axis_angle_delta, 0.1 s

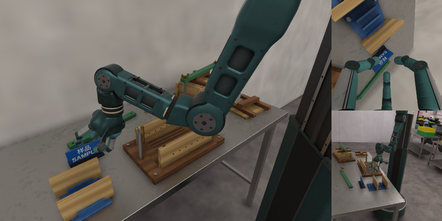R 533 -85 153, 65 -11 -75, 70 -31 65, 41, tips 0 -29 153, 25 15 152, -25 14 153. Base. Camera 247 418 573, 7 -86 -51, -100 -8 -2

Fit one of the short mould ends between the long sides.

position: -0.1 2.3 -0.4; rotation: 0.51 0.13 -0.85 16.5; gripper: 4.1; thumb: 0.0 -0.1 0.0; index: 0.0 -0.1 0.0; middle: 0.0 0.0 0.0
base: 0.0 0.0 0.0
